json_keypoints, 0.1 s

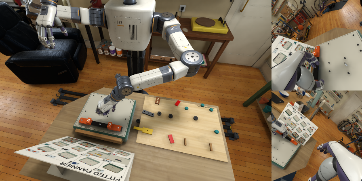R 408 -266 451, 0 0 -100, 100 0 0, 96, tips 15 -12 123, 21 106 124, 4 106 125, -13 107 122, -28 104 102. L 579 -14 148, 5 0 -100, -44 90 -3, 45, tips 15 -18 124, 24 -78 125, 6 -78 125, -10 -40 66, -22 -39 59. Base. Camera 889 216 772, -61 -14 -78, -21 98 -1
{"right": {"points": [407.8, -265.9, 570.6, 349.8, -265.6, 450.6, 465.8, -265.7, 450.6], "thumb": [15.0, -12.0, 123.1], "index": [21.1, 105.7, 124.2], "middle": [4.0, 106.3, 125.3], "ring": [-12.5, 106.7, 121.6], "little": [-28.1, 104.4, 102.2]}, "left": {"points": [573.5, -13.0, 268.2, 564.9, 15.5, 147.5, 593.5, -42.6, 149.1], "thumb": [15.3, -18.1, 124.1], "index": [23.5, -77.7, 125.2], "middle": [5.8, -78.0, 124.8], "ring": [-9.7, -40.4, 65.8], "little": [-21.6, -39.4, 59.3]}, "base": [0.0, 0.0, 0.000]}

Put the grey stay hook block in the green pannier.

{"right": {"points": [407.7, -265.1, 570.4, 349.6, -265.1, 450.4, 465.6, -265.1, 450.3]}, "left": {"points": [553.1, 33.2, 267.0, 538.9, 57.1, 146.5, 574.5, 9.0, 147.6], "thumb": [14.8, -19.3, 124.5], "index": [23.5, -74.5, 125.2], "middle": [6.3, -75.2, 125.1], "ring": [-10.6, -40.4, 66.2], "little": [-21.4, -39.4, 59.7]}, "base": [0.0, -0.1, 0.000]}
